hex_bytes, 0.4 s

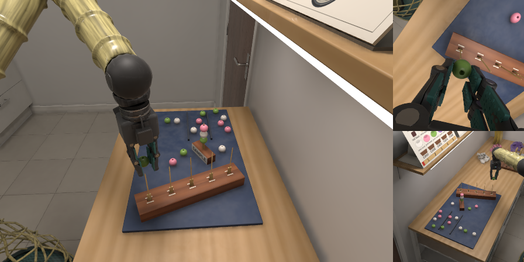R -131 416 429, 0 100 0, 87 0 50, 27. Base. Camera 647, 0 59 80, 100 0 0

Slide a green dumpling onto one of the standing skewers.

82D7F19A1800800800D3A800800800
